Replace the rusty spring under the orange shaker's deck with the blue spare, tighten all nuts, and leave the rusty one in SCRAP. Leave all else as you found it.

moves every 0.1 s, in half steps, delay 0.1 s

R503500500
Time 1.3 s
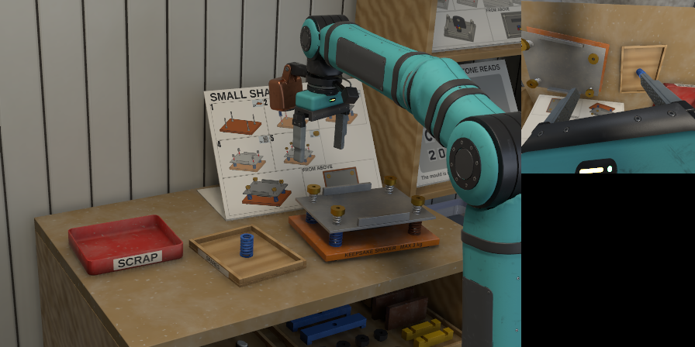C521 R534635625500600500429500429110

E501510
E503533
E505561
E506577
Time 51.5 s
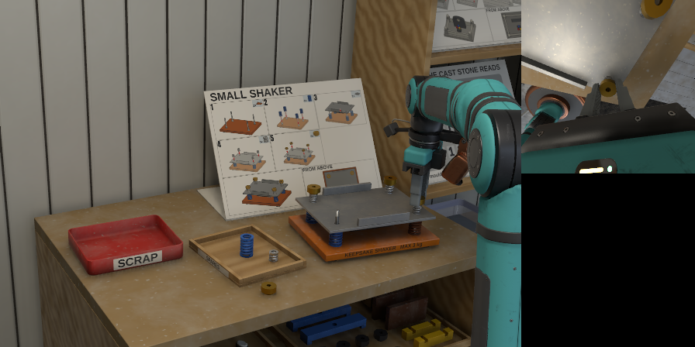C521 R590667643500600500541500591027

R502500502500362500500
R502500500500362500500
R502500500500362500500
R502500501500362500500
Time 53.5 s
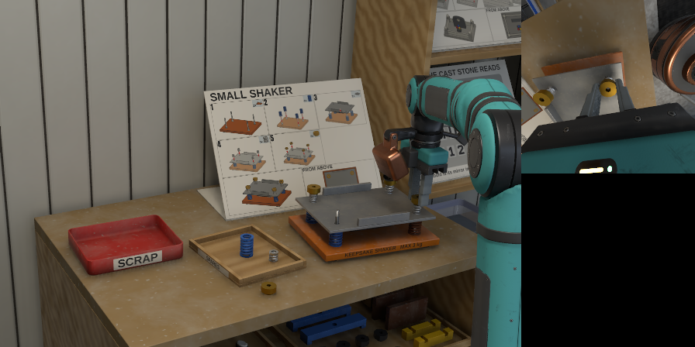C521 R590666643500600500549500413027

R502500501500366500500
R503500500500398500500
R502500499500442500500
hold
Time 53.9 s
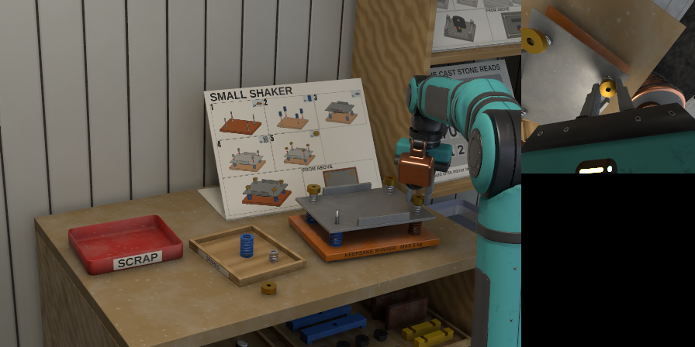C521 R590666643500600500596500472027

R502500500
hold
R502500500500504500514
R502500500500536500500
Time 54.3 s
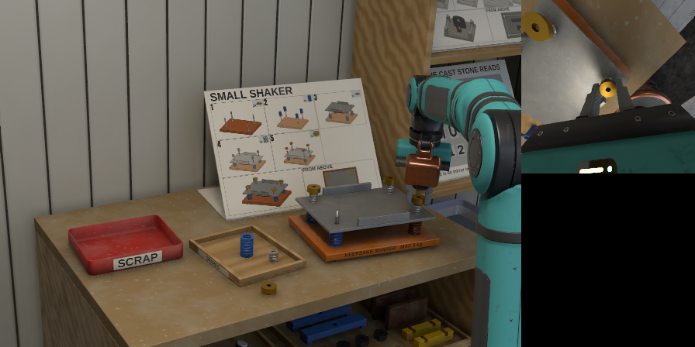C521 R590666643500600500598500480027

R502500500500580500500
R504500501500618500500
R504500500500636500500
R503502501500638500500
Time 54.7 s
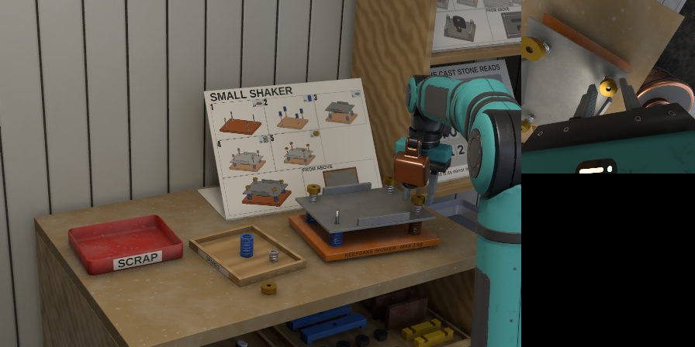C521 R589666643500600500585500447041

R503502500500638500500
R503502499500638500500
R503500499502638501500
R502500500502638500500
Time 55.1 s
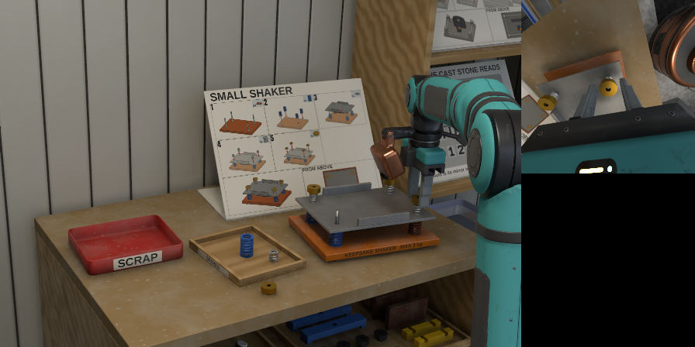C521 R590666643501600500520499402041

R502500500502638502500
R502502502500638502500
R504502500500640500500
R504500499500638500500
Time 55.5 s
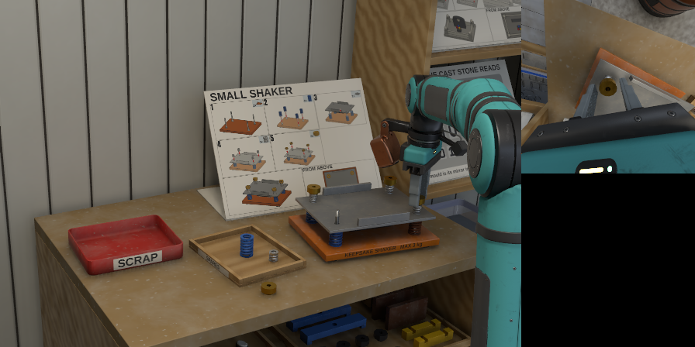C521 R590666643500600500442500419041

R503500500500638500500
R503500499500638500500
R502502501500638500500
R502502500500638500500
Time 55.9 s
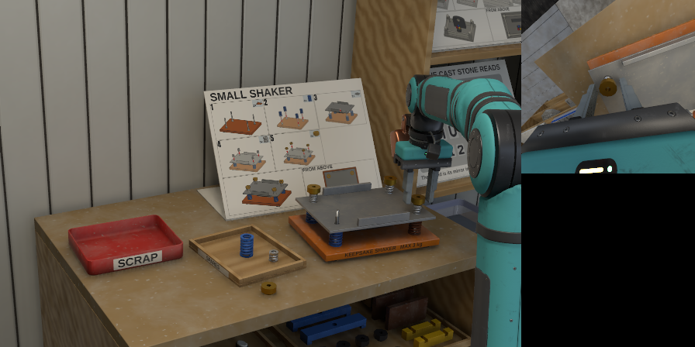C521 R590666643500600500401500486041

R502500500500638500500
R502500499500638500500
R504500500500638500500
R503502500500638500500
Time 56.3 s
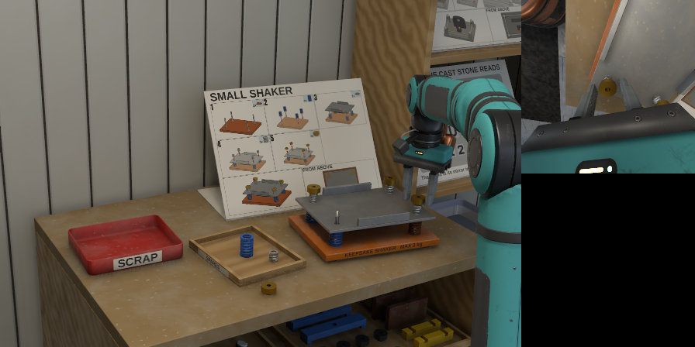C521 R590666643500600500422500563041

R503502500500638500500
R503500499500638500500
R502500501498638499500
R504500500498638500500
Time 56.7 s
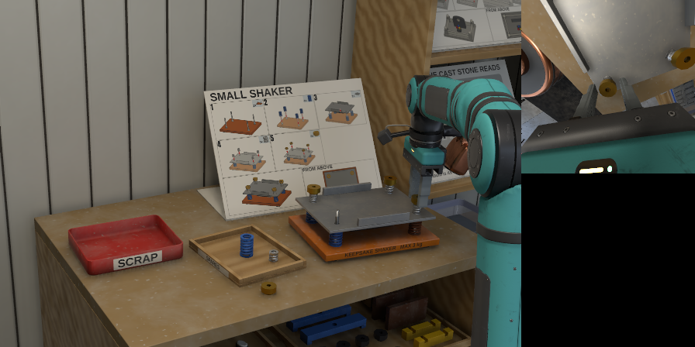C521 R590666643500600500492500600041

R502502502498640500500
R504502501500640500500
R502500499500638500500
R503500500500624500500
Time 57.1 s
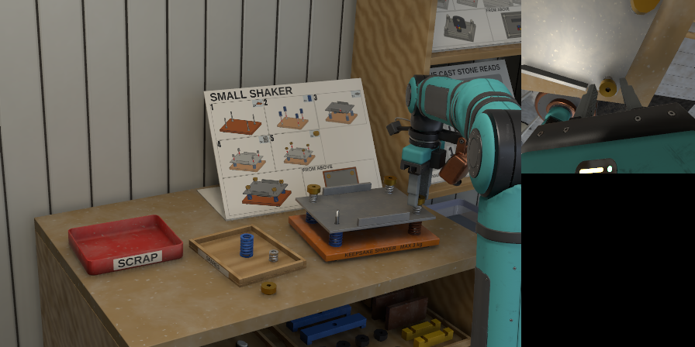C521 R590666643500600500568500574041

R503500500500584500500
R504502500500528500460
R503502499500456500500
R502500501499404502500
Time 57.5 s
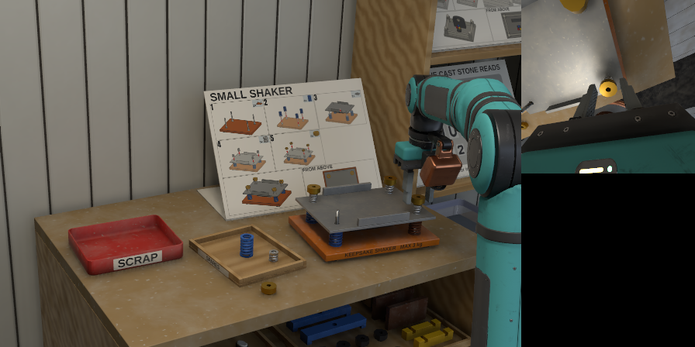C521 R590666643500600500596500527040

R502500501499372502500
R502500501500364500500
R503500500500362500500
R503500500500362500500
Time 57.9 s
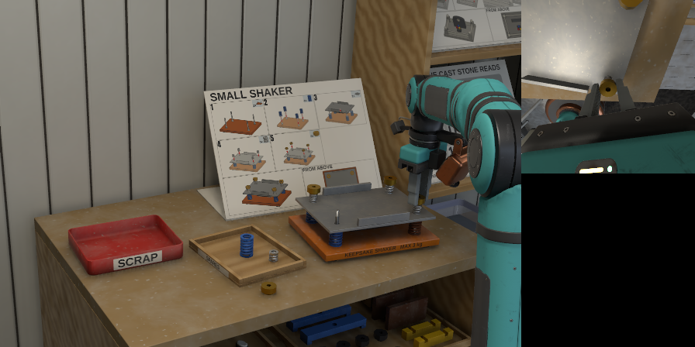C521 R590666643500600500562500578029

R503500501500362500500
R502500501500360500500
R502500500500360500500
R502500500500360500500
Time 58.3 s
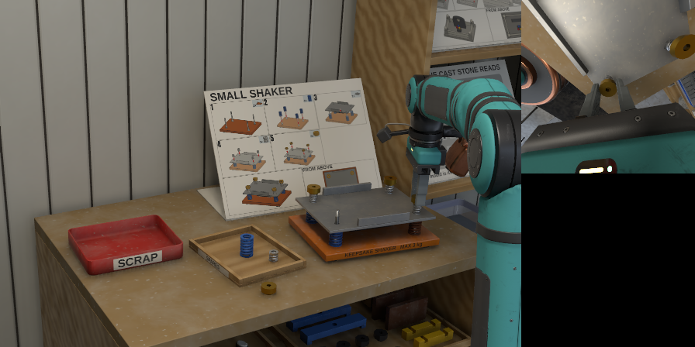C521 R590666643500600500486500599029

R502500501500362500500
R502500501500362500500
R503500500500362500500
R503500500500362500500
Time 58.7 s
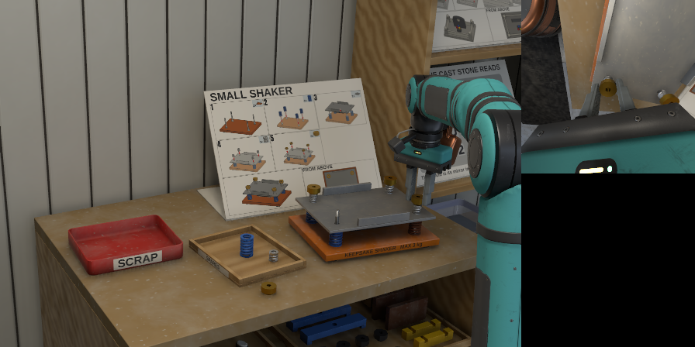C521 R590666643500600500418500557029

R503500501500362500500
R502500502500362500500
R502500502500362500500
R502500500500362500500
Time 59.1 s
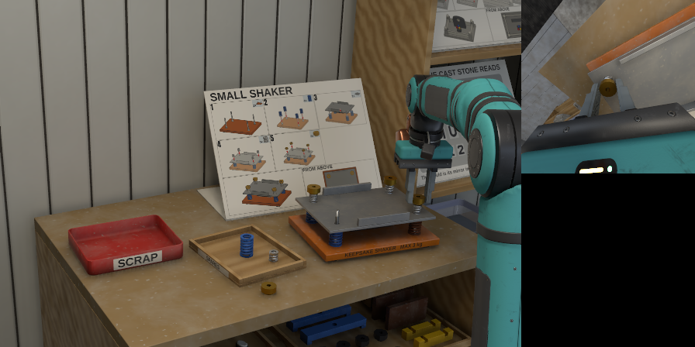C521 R590666643500600500402500480029

R502500501500362500500
R502500501500362500500
R501500501500362500500
R503500501500360500500
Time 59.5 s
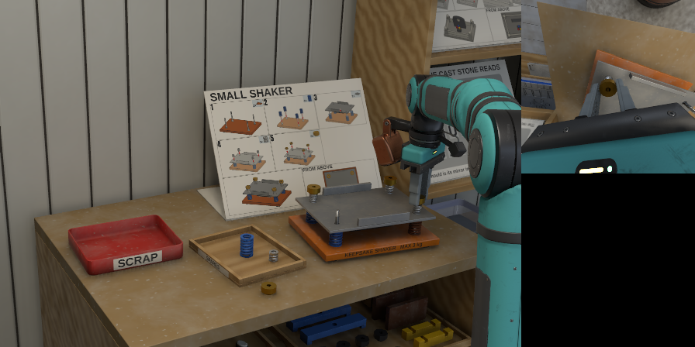C521 R590666643500600500447500415029

R503500501500360500500
R502500502500360500500
R502500500500362500500
R502500501500362500500
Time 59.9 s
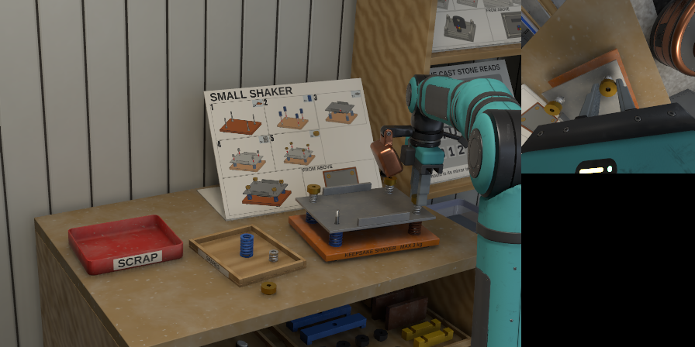C521 R590666643500600500526500404029

R502500501500362500500
R502500501500362500500
R503500500500390500500
R503500501500434500500
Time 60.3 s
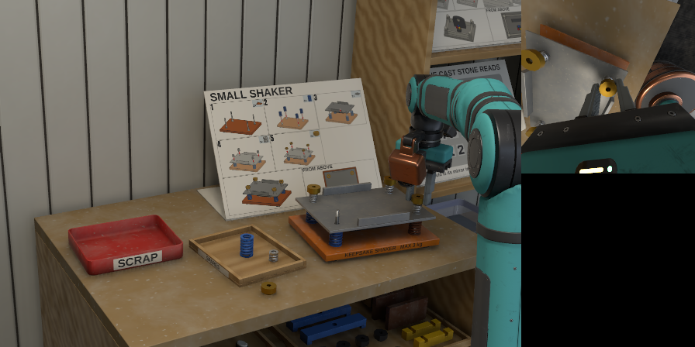C521 R590666643500600500588500453029

hold
hold
hold
R502500500500508500512
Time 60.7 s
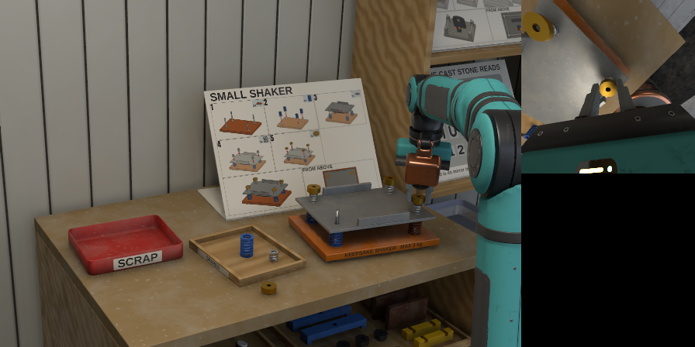C521 R590666643500600500598500480029

R502500500500546500500
R502500500500588500500
R502502499500622500500
R503502501500636500500
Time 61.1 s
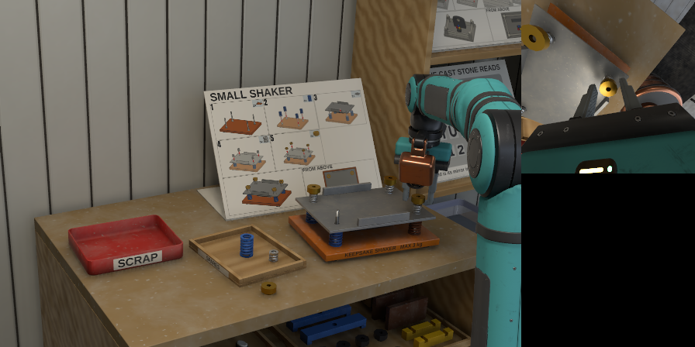C521 R590666643500600500592500460041

R503502501500638500500
R503500500501638501500
R503500499502638501500
R504500500502638501500
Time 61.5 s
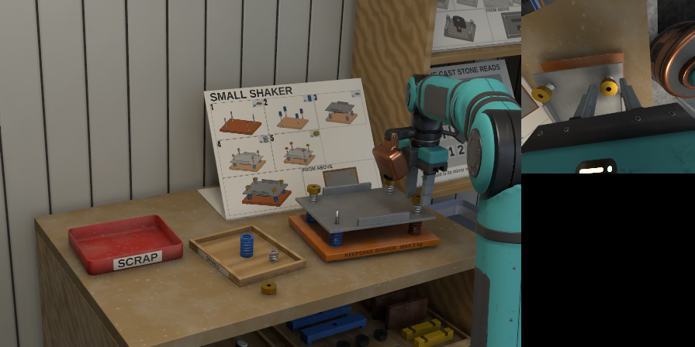C521 R589666643500600500535499406041

R504502501500638500500
R504502500500638500500
R502502500500638500500
R502500499500638500500
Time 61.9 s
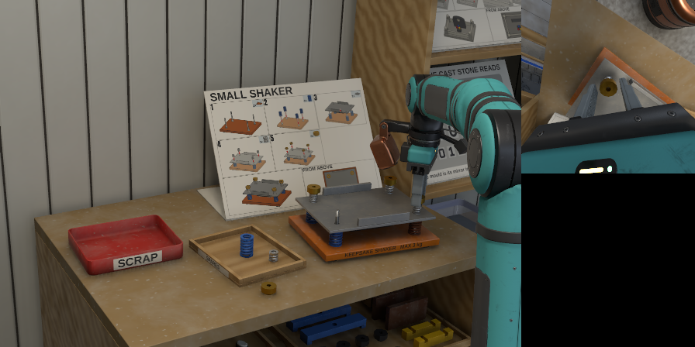C521 R590666643500600500456500410041

R503500500500638500500
R503500500500640500500
R503500499500640500500
R503500499500638500500
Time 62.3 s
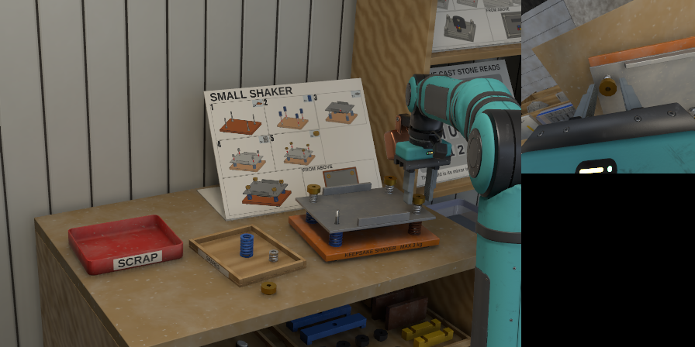C521 R590666643500600499404500470041

R502502500500638500500
R504502502500638500500
R503502501500638500500
R503500501500638500500
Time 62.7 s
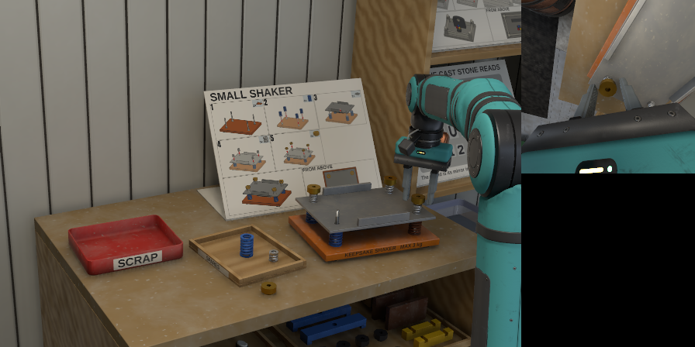C521 R590666643500600500413500550041

R503500500500638500500
R503500500500638500500
R503502499498638499500
R502500499498638500500
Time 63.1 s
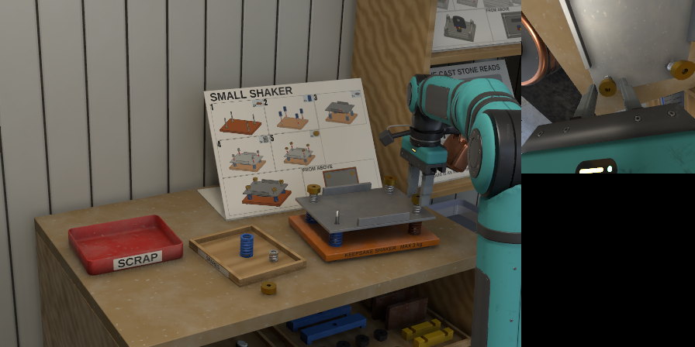C521 R590666643499600500476500597041

R502500500498638500500
R504500501500638500500
R503502501500638500500
R503502501500638500500
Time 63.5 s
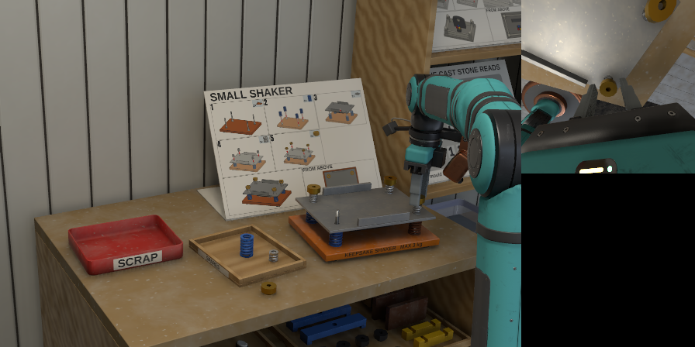C521 R590666643500600500554500584041

R503502500500618500500
R503500499500576500500
R504500500500514500460
R502500499500444500500
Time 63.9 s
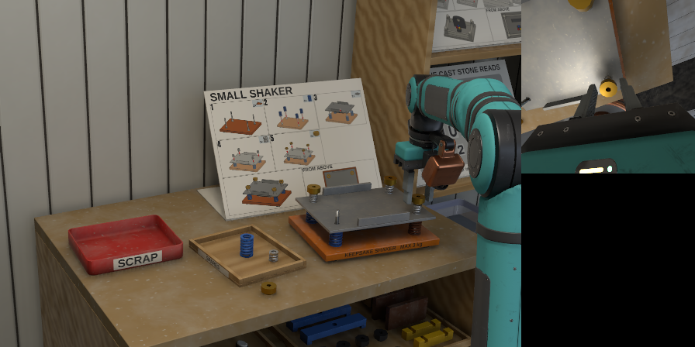C521 R590666643500600500596500528041

R504500501498394499500
R502500501500368500500
R503500499500362500500
R503500500500362500500
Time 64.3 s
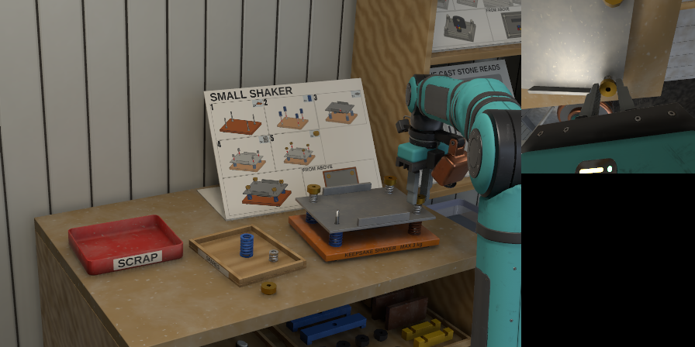C521 R590666643500600500574500567028

R503500500500362500500
R503500501500362500500
R502500502500362500500
R502500500500362500500
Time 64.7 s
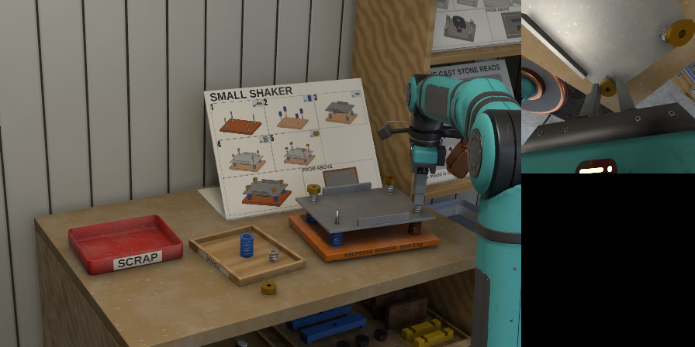C521 R590666643500600500502500600028

R502500500500362500500
R504500502500362500500
R502500501500360500500
R503500500500360500500
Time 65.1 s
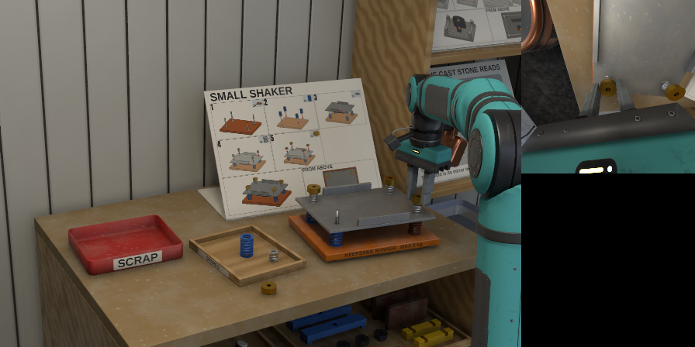C521 R590666643500600500429500570028

R503500501500362500500
R503500501500362500500
R502500502500362500500
R502500502500362500500
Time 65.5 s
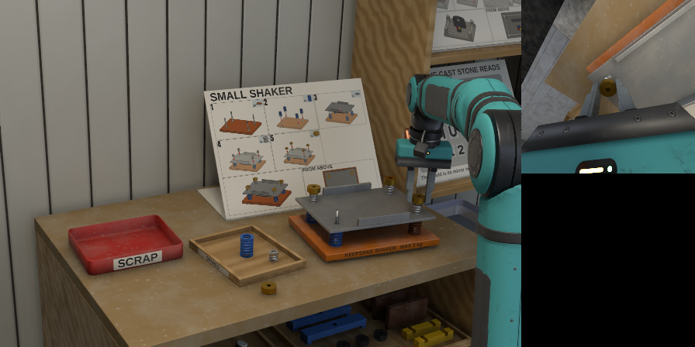C521 R590666643500600500400500496028

R502500500500362500500
R502500501500362500500
R502500501500360500500
R501500502500362500500
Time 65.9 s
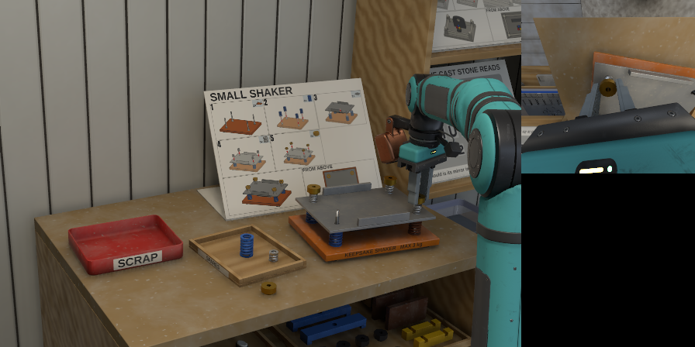C521 R590666643500600500434500425028

R503500501501362502500
R503500501499362503500
R502500500498362502500
R502500500500362500500
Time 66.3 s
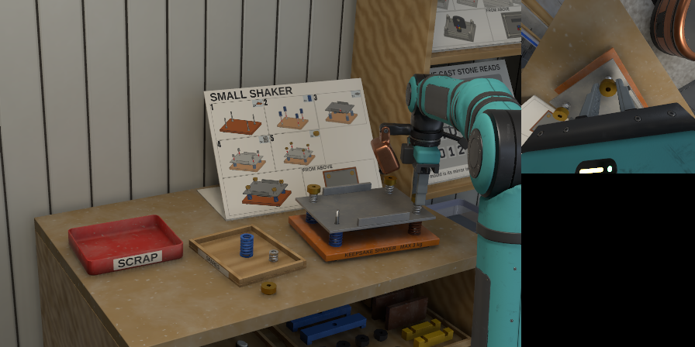C521 R590666643500600500510500400028

R502500501500362500500
R502500501500360500500
R502500501500364500500
R503500500500398500500
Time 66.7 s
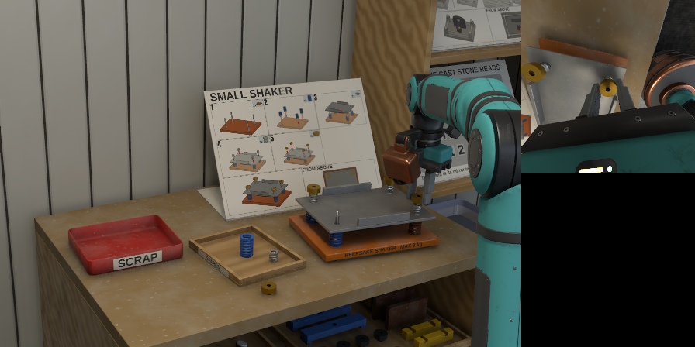C521 R590666643500600500579500439028

R502500499500442500500
hold
hold
hold
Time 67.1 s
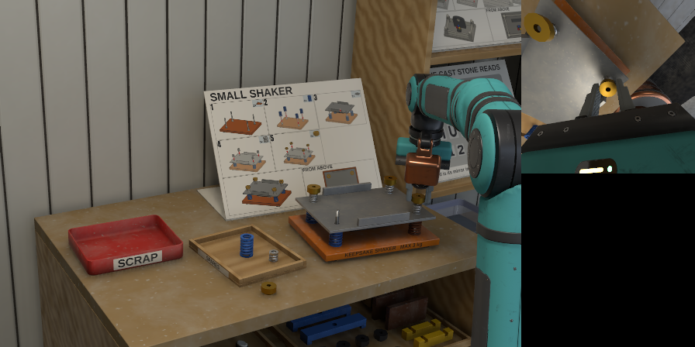C521 R590666643500600500598500480028

R502500500500546500513
R502500500500592500500
R502500500500630500500
R503502501500640500500
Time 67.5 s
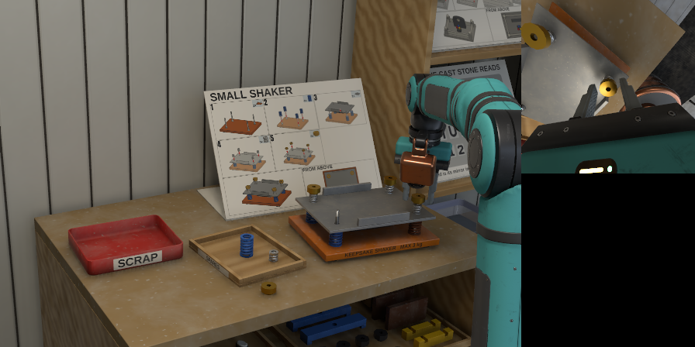C521 R590665643500600500592500461041

R503502501498640501500
R503502500499642501500
R504500500500640500500
R504500499502640501500
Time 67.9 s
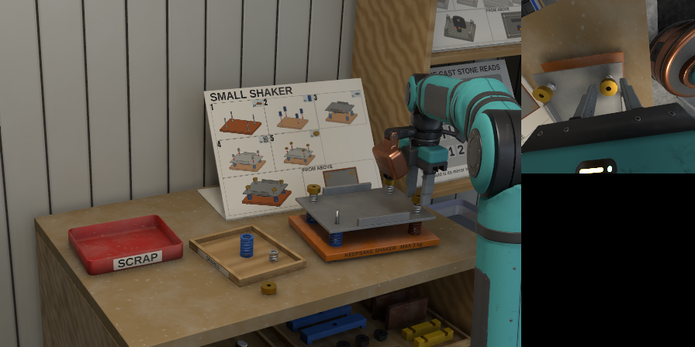C521 R589666643500600499534499406041

R504500501502640500500
R502502500500640500500
R502502499500640500500
R503502501500640500500
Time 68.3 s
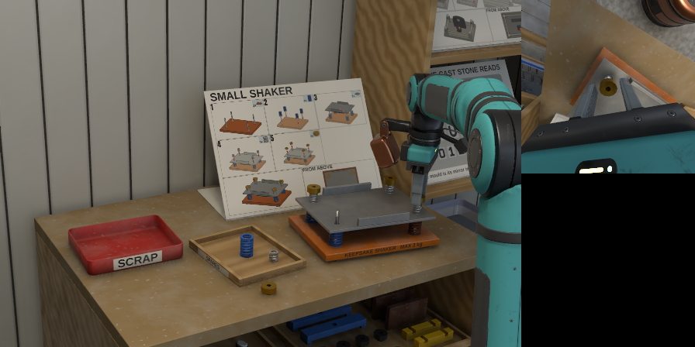C521 R590665643500600500454500411041

R504500499500640500500
R503500500500640500500
R503502499500624500500
R502502501500582500500
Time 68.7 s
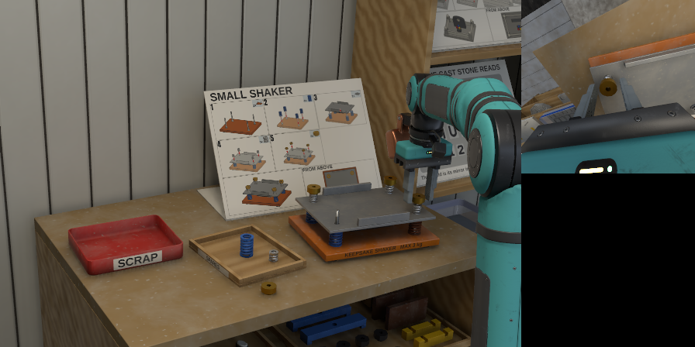C521 R590665643500600499403500474041

R502500500500520500460
R502500500500450500500
R502500500500398500500
R502500500502370500500
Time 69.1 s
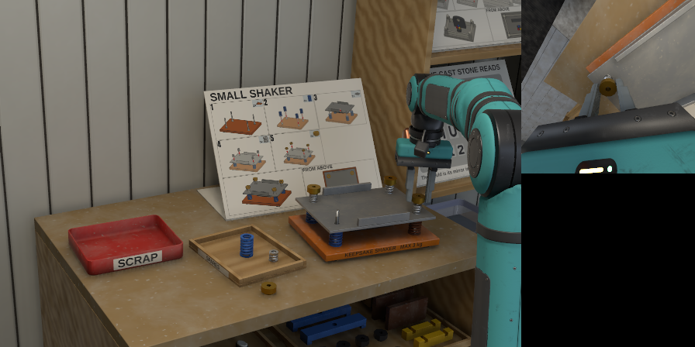C521 R590666643500600500400500500029

R502500500500362500500
R503500499500362500500
R503500499500362500500
R503500500501360501500
